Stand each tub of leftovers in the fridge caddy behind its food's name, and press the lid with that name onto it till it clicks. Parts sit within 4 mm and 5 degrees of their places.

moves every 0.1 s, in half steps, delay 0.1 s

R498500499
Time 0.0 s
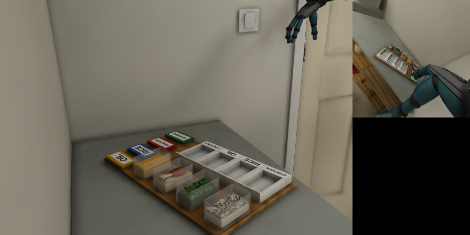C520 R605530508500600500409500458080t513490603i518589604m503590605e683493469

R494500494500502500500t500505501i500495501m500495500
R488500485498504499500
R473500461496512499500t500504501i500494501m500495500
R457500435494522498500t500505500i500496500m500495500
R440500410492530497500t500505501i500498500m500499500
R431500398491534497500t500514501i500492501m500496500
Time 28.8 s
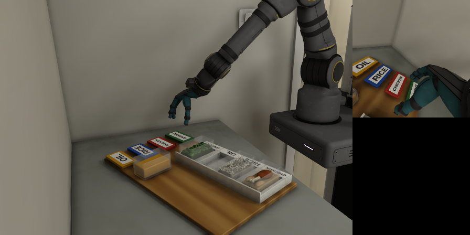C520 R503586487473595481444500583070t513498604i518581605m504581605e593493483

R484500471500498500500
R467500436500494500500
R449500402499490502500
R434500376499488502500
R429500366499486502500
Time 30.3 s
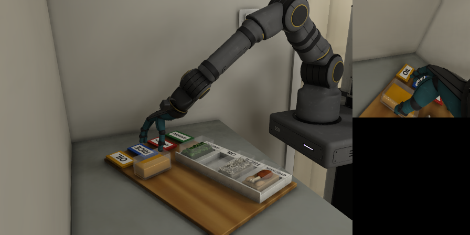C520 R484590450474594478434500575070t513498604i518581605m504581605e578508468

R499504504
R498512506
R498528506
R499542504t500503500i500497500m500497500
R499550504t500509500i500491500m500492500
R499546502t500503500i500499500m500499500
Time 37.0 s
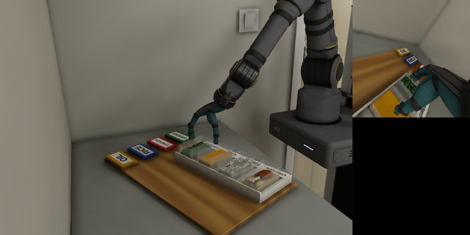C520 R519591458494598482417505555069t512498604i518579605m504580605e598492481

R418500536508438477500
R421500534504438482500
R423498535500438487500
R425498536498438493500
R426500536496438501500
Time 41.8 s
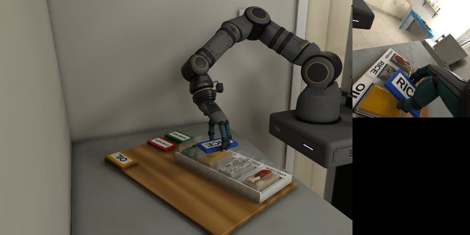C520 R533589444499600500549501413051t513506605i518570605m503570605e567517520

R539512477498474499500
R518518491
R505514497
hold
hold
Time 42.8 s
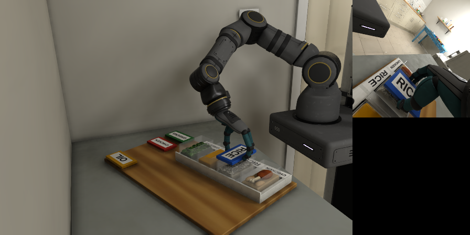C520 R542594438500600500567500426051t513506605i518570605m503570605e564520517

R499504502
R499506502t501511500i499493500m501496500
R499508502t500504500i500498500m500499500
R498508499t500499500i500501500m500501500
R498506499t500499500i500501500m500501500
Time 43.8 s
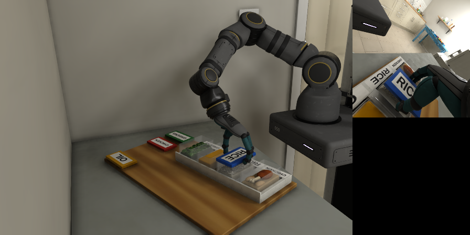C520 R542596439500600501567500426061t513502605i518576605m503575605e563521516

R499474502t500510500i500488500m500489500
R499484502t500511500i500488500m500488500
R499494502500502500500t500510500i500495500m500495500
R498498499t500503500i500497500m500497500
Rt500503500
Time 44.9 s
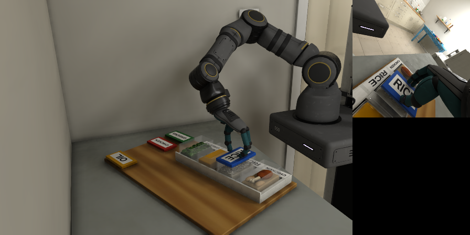C520 R542593439500600500566500424032t513517605i518561605m504562605e564519517

R499522502
R499522502
Ri500502501
Rm500502501
Ri500503501
hold
R497520501m500503501
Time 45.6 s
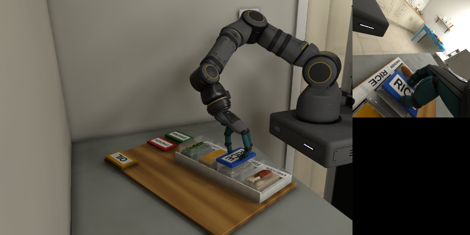C520 R542594439500600500565500424033t513516604i517562605m504562605e564520516

R497510501t500499500i501504501
R497498501t500496500i501507501m500506501
R497488501t500489500i501514500m500512500
R495478503500502500500t500482500i500521499m500519500
R473480510500514500500t500484500i500516499m500517499
R447488520500528500500t500491500i499507500m500508500
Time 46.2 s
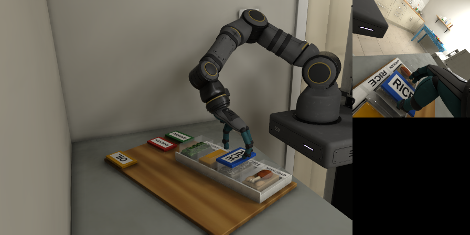C520 R541591439500600500565500424063t513503605i518579605m504578606e564519517

R411498531500546500500
R385500539500560500500i500498500m500499500
R368500546500570500500
R361500548500574500500
R361500548499576502500
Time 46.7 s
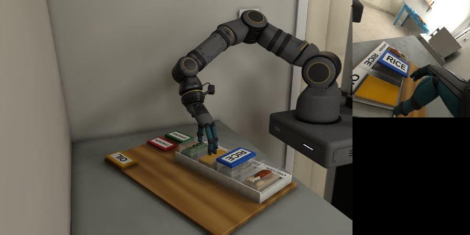C520 R519591447501600500529500404072t512497605i518581605m504582605e565520519

R361500548499574502500
R361500548499574502500e482522485
R359500547499574502500e478528478
R359502547501576503500
R361504548501574503500
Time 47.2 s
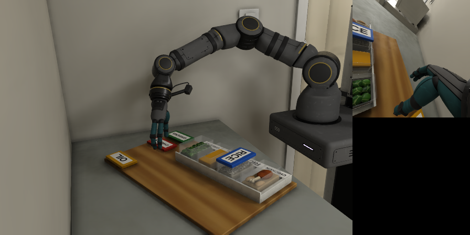C520 R488591457501600499472500404072t512497605i518581605m504582605e561524516

R364518547501574503500
R371534543499570502500
R398548533501556503500
R429556522501538503500
R463548511501520503500
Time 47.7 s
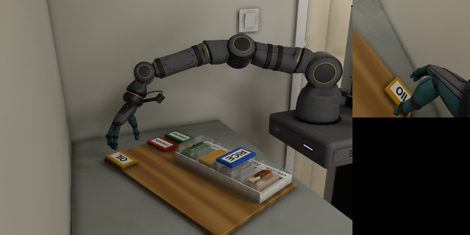C520 R461597467501600499429500430072t512497605i518581605m504582605e553537504

R484534503
R496518501
hold
hold
hold
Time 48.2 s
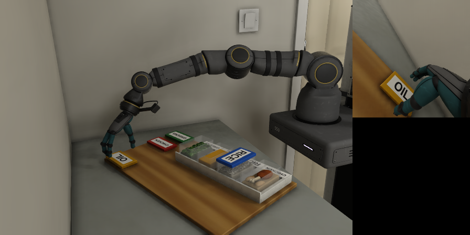C520 R457603468500600499425500434072t512497605i518581605m504582605e552545500

hold
R499504496t500502500i500498500m500498500
R498512493502500501500t500504501i500496501
R498524493t500501500i500499500
R499532497t500504500i500496500m500498500
R498530499t500499499i500499500m500498500
R500522500t500504500i500495500m500492500
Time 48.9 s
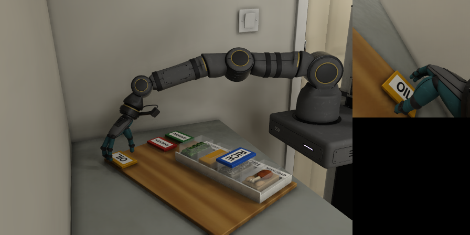C520 R457607467500600500425500434066t513500605i518578605m504580605e551547499

Rt500505500i500495500m500495500
Rt500505500m500495500
Rt500504500i500495500m500495500
Rt500504500
Rt500504500m500499500
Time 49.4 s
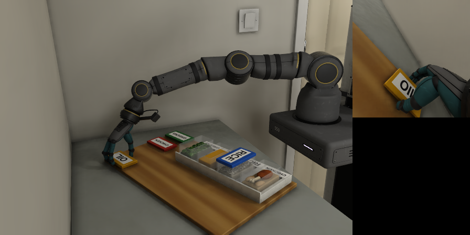C520 R457609467500600500425500434054t513505605i518572605m504572605e551549499

R500498500t501518498i499490499m500496499
R504490499500498500500t502529495i499482497m500492498
R516476497500490500500t502530494i499481497m500490498
R547444493500472500500t501525496i500483498m500492499
R580416487500450500500t501521497i500486499m500493499
R610404480500432500500t500516498i500489499m500495499
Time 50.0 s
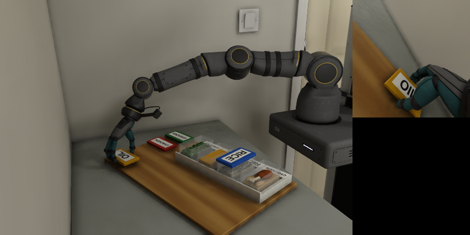C520 R460606466500600500429500429050t513508605i517570605m503571605e552543502

R626414477499422497500t500513499i500491500m500496500
R634442473499418497500t500510500i500493500m500497500e537446559
R635468474499416497500t500509500i500494500e531466551
R635488474501414498500t501511499i500492499e524480542
R635494476501414498500t501517498i500489499m500494499
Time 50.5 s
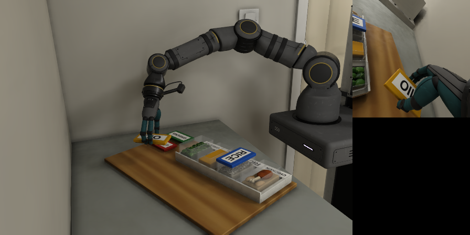C520 R487590461499600500479500402052t512507605i518571605m503571605e560526516

R635498476499414497500t501520498i500488499
R635498476499416497500t501521498i499486499m500491499
R629500476499418497500t501519498m500492499
R620500477501424498500t501518498i499487499
R591504482501442498500t501518498i500488499m500493499
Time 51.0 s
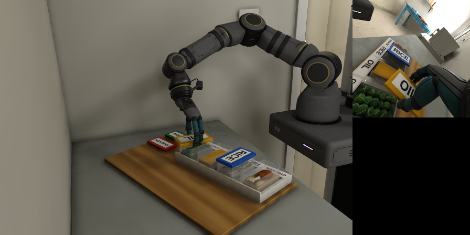C520 R516589456499600500542501409051t512507605i517570605m503571605e565522522

R559508488501462498500t501517498i500489499m500494499
R529514495
R511516498t501516498
R502512501
Rt501516499i500490499
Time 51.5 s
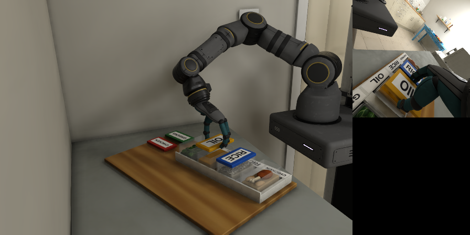C520 R529592453499600500565501424051t512507604i518570605m503571605e565521521

hold
R500500500t501515499
Ri500491499m500495499
R500500500500498500500
R500506500499498497500
R500514500499496497500
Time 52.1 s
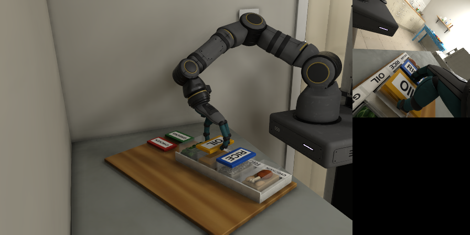C520 R529593453500600500566500425051t512506604i518570605m503570605e564522521

R500516500
R500512500t501511500i500493500m500496500
R500510500t500504500i500498500m500499500
R500508500t500499500i500501500m500501500
R499506502t500499500i500501500m500501500
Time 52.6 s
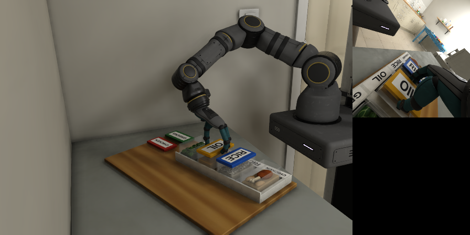C520 R530596453501600500567499426052t512506605i518571605m503571605e563524521

Rt500498500i500502500m500502500
Rt500498500i500502500m500503500
R498498499t500496500i500505500m500505500
R498484499t500497500
R500474500t500503500i500496500m500496500
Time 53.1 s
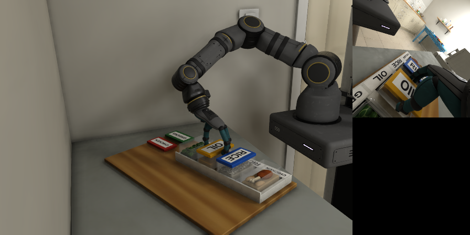C520 R529596453501600500567499426061t512502605i518575605m503576605e563524521

R500474500t500510500i500489500m500489500
R500482500t500512500i500488500m500488500
Rt500510500i500495500m500495500
R498496499500502500500t500504500i500497500m500496500
Rt500503500
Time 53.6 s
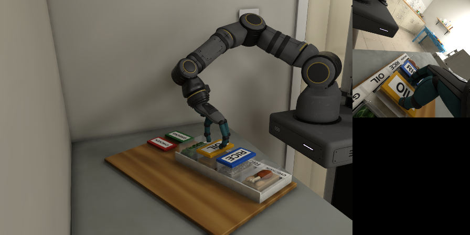C520 R529592453501600500567499426039t512513605i518565605m503565605e564522521

Ri500497500
R500502500t501508499i500493499m500496499
R500506500t500501500i499500500m501500500
R500514500t500499500i500502500m500501500
R499522502
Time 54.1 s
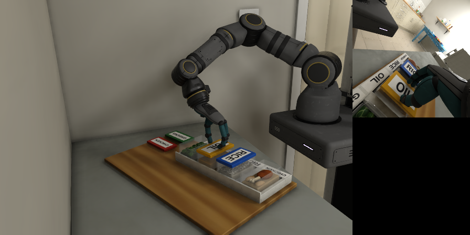C520 R529593453501600500566499425031t513518604i518561605m504562605e564522521

R499522502
R499522502
R499522502502500501500
Ri500502501
Rt501498501
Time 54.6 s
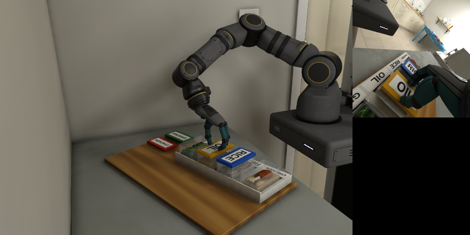C520 R529594453500600500566500425033t512516604i518562605m503562605e564523521

hold
Rm500502501
R497520501i501503501
R497510501
R497498501t501495501i501506501m501504501
R499488502t501488500i501513500m501511501
R498480506500502500500t501480499i500521499m501518500
R491482520500516500500t500485499m500515499
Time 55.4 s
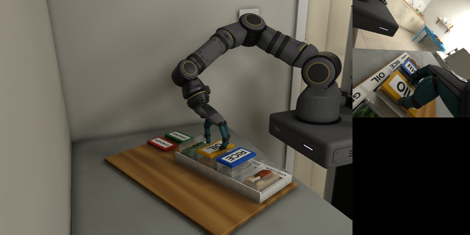C520 R529593453500600500566500425049t513509605i518571606m504570606e564522521

R480490540500532500500t499493499i499506499m499507499
R468498563500552500500t499499500i500499500m499501500
R457500583500568500500
R451500595500580500500m500499500e557480557
R450498599499584502500
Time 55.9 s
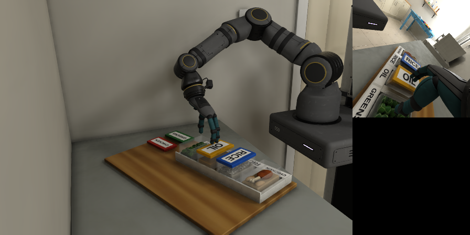C520 R523591465500600500537500407069t512499604i518580605m503580605e570518528

R450498599499584502500
R450500599500582500500
R450502599500582500500
R449504601500582500500
R450512599500582500500
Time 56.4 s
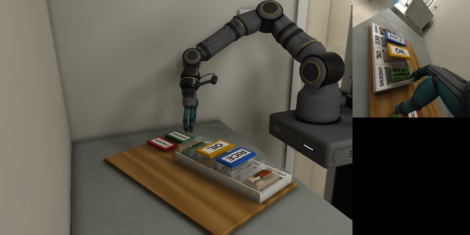C520 R512591487500600500473500404068t512499604i518580605m503580605e583513536

R451522595500580500500
R457540583501570503500
R466552562501554503500
R479552537502532501500
R490542516502514501500
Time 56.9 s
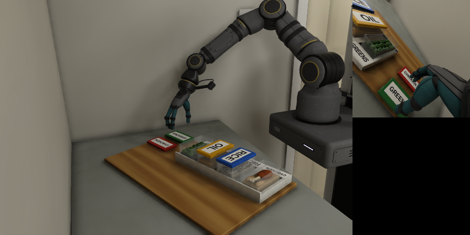C520 R503598506500600499427500431068t512499604i518580605m503580605e586511537

R496526505
R500512500
R501504498500500500500
hold
hold
hold
